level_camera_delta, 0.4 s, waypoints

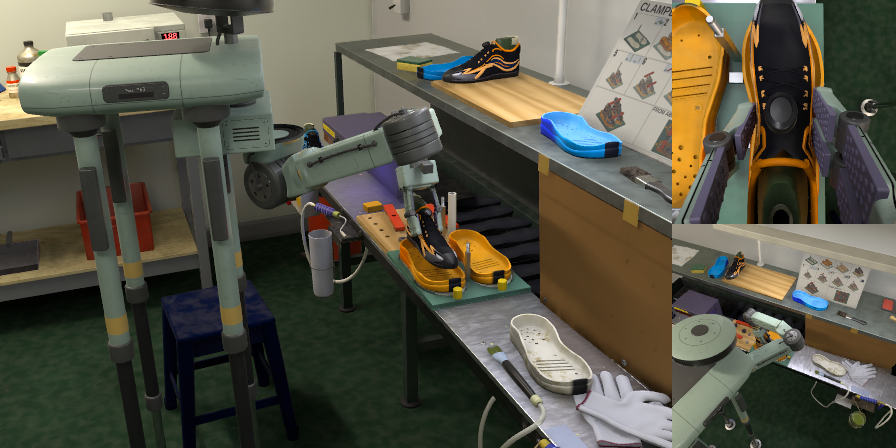R 174 731 1721, 13 88 -46, -96 0 -28, 44. Base. Camera 859, -2 38 92, 100 5 0

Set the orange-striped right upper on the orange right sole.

R499534501500500500491
